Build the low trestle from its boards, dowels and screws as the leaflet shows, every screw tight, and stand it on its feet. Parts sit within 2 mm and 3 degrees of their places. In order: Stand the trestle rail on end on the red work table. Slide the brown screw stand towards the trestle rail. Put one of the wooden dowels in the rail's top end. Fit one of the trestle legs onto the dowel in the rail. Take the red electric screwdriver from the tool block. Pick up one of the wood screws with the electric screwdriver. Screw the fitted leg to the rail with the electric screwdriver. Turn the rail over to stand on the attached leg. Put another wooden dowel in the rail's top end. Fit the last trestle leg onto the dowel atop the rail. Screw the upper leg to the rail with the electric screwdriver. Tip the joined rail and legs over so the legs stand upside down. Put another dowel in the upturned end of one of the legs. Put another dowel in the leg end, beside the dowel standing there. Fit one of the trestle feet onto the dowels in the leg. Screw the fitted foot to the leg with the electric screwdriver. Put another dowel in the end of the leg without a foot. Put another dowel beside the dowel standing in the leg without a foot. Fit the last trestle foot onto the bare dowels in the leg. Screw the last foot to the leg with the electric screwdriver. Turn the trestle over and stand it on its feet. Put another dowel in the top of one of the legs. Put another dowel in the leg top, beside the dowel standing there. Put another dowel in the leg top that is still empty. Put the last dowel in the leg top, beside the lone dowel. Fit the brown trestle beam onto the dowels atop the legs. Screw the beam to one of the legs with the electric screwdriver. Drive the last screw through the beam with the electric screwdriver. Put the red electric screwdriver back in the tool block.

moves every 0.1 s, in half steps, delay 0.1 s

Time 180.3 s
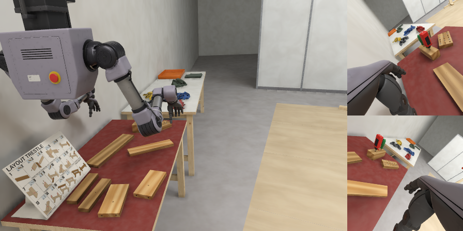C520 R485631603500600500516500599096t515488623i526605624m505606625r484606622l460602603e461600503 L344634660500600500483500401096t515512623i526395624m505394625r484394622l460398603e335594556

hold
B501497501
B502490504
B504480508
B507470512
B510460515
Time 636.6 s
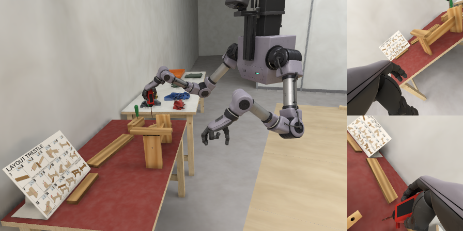C520 R445619674494599512400495493032t494520621i522563623m505571625r486578621l468565609e543609682 L536623497499600499599500483076t515499624i525408625m505408625r489460566l473462560e625617511

R515562588503526501500m501484494r504492499l501500500
R517562588501528502500m501484494r504492499l501500500
R517560583501526502500m501484494r504492499l501500500
R514550574503522501500m501484494r504492499l501500500
R510540558502516499500m501484494r504492498l501500500
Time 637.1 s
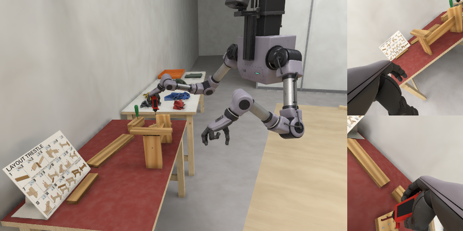C520 R449636697497599513402495517032t494520621i522563623m505571625r486578622l468565609e553609697 L536623497499600499599500483076t515499624i525408625m505408625r489460566l473462560e625617511

R507526538500512500500m501484494r504491498l501500500
R503512520m501484494r504492498l501500500
Rm501484494r504492499l501500500
Rm501484494r504492499l501501500
Rm501484494r504492499l501501500
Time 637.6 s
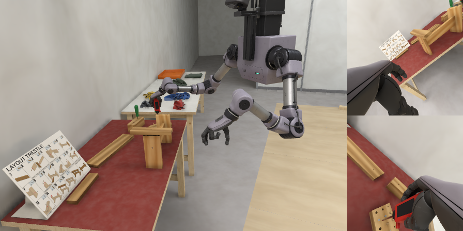C520 R450643706498599513404495526032t494520621i522563623m505571625r486578621l468565609e556608701 L536623497499600499599500483076t515499624i525408625m505408625r489460566l473462560e625617511

Rm501484494r504492499l501500500
R500498500m501484494r504492498l501500500
Rm501484494r504492498l501500500
Rm501484494r504492498l501500500
Rm501484494r504492499l501500500
R499502498503502501500m501484494r504492499l501500500
R495510493m501484494r504492499l501500500
R496518489503502501500m501484494r504492499l501500500
R497518492m501484494r504492499l501500500
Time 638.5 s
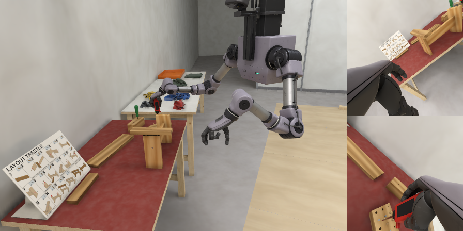C520 R450644705498599514404494527032t494520621i522563623m505571625r486578622l468566609e556609699 L536623497499600499599500483076t515499624i525408625m505408625r489460566l473462560e625617511

R499518498m501484494r504492498l501500500
R499512503m501484494r504492498l501500500
R498510501m501484494r504492498l501500500
R500510500m501484494r504492499l501500500
R500510500m501484494r504492499l501500500
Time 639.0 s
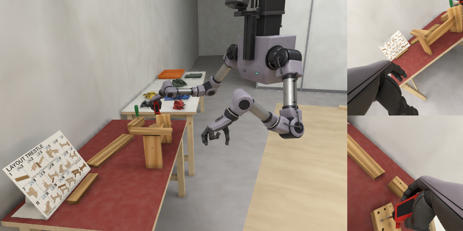C520 R450648704497599515404493527032t494520621i522563623m505571625r486578621l468565609e556611697 L536623497499600499599500483076t515499624i525408625m505408625r489460566l473462560e625617511

R502512499m501484494r504492499l501500500
R502514499m501484494r504492499l501500500
R503514501m501484494r504492499l501500500
Rm501485495r504492499
Rm501485495r504492499
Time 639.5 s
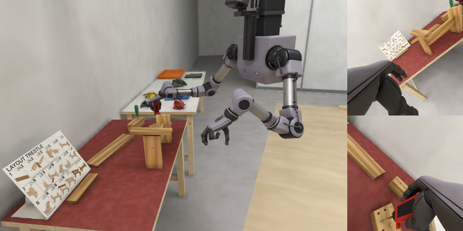C520 R449649704497599516404493527031t493520621i522562623m505570624r486578621l468566609e556611696 L535623497499600499599501483076t515499624i525408625m505408625r489460566l473462560e625617512

Rm501485495r504492499
Rm501485495r504492499
R506510500t520547484m501485495r504492499
R506504500m501485495r504492499
R504494501m501485495r504492499
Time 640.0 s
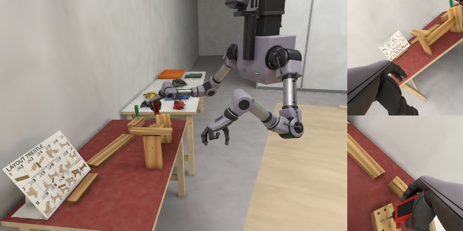C520 R449649704497599515404493527031t493520621i522562623m505570625r486578621l468566609e556611696 L535623497499600499599501483076t515499624i525408625m505408625r489460566l473462560e625617512

R503484501r504492499
R500468500m501484494r504492498
R498458501t518547483m501484494r504492498
R498454501m501484494r504492498
R498454501m501484494r504492499
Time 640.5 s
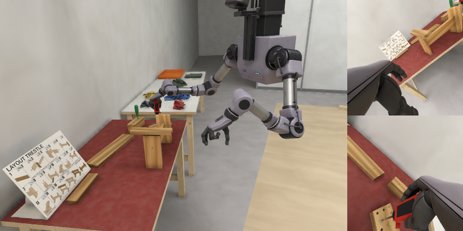C520 R450644704497599515404493527032t494520621i522562623m505570625r486578621l468565609e555610698 L536623497499600499599500483076t515499624i525408625m505408625r489460566l473462560e625617511

R500460500m501484494r504492499
R500472500m501484494r504492499
R500484500m501484494r504492499
Rm501484494r504492499
R498496501m501484494r504492498
